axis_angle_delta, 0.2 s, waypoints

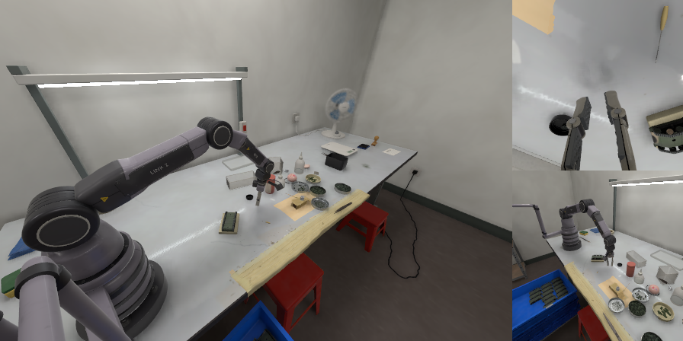R 546 -41 48, -7 11 -99, -86 -51 0, 18. Camera 49 -442 591, 66 55 -51, 64 -77 0

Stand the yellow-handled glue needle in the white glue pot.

position: -1.1 -2.6 -0.1; rotation: 0.80 0.46 -0.38 9.3
